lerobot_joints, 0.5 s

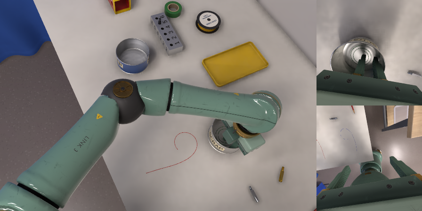R joints 141 26 -89 109 -93 116 -134, 406 -69 270, 0 0 -100, 0 -100 0, 110. L joints 98 34 -86 71 118 -108 69, 635 243 15, 0 1 -100, -4 -100 -1, 20. Torso joints 191. Base. Camera 304 157 732, 26 35 -90, 87 -49 6
{"right_j1.pos": 140.9, "right_j2.pos": 25.7, "right_j3.pos": -89.3, "right_j4.pos": 108.6, "right_j5.pos": -93.4, "right_j6.pos": 116.2, "right_j7.pos": -134.2, "right_grip.pos": 100, "left_j1.pos": 98.2, "left_j2.pos": 34.1, "left_j3.pos": -85.6, "left_j4.pos": 71.5, "left_j5.pos": 118.3, "left_j6.pos": -107.7, "left_j7.pos": 69.3, "left_grip.pos": 18, "t1.pos": 191.2, "forward.pos": 0.0, "left.pos": 0.0, "turn_left.pos": 0.0}

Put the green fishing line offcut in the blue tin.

{"right_j1.pos": 140.9, "right_j2.pos": 25.7, "right_j3.pos": -89.3, "right_j4.pos": 108.6, "right_j5.pos": -93.4, "right_j6.pos": 116.2, "right_j7.pos": -134.3, "right_grip.pos": 100, "left_j1.pos": 98.1, "left_j2.pos": 34.0, "left_j3.pos": -85.6, "left_j4.pos": 71.4, "left_j5.pos": 118.1, "left_j6.pos": -107.4, "left_j7.pos": 69.2, "left_grip.pos": 0, "t1.pos": 191.1, "forward.pos": 0.1, "left.pos": 0.0, "turn_left.pos": 0.0}
